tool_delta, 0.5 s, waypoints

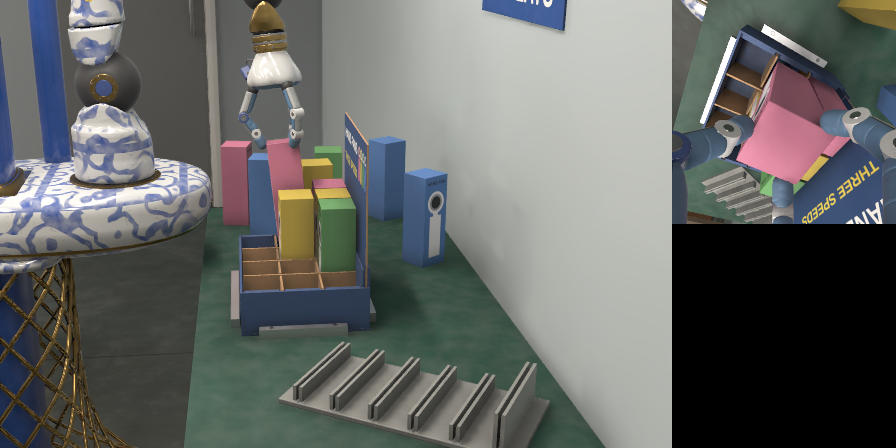R -93 317 1458, 11 99 -11, 99 -10 10, 58, tips 0 -33 146, 35 19 146, -33 18 147. Base. Camera 569, 0 31 95, 100 0 0

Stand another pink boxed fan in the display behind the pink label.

R503494504500500500485t500506499i487496497m514497496 B500500500
